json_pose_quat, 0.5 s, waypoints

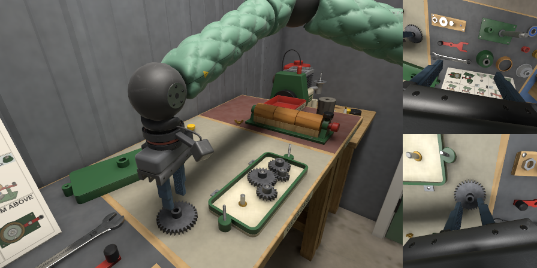R 543 377 62, 0 0 -100, -30 95 0, 33. L 538 659 275, 0 0 -100, 0 100 0, 110. Camera 247 567 366, 66 -61 -45, -70 -71 -7
{"right": {"position": [0.543, 0.377, 0.062], "rotation": [0.001, -0.152, 0.988, -0.001], "gripper": 0.033}, "left": {"position": [0.538, 0.659, 0.275], "rotation": [0.001, 0.000, -1.000, 0.000], "gripper": 0.110}}

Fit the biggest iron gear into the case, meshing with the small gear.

{"right": {"position": [0.544, 0.377, 0.025]}}
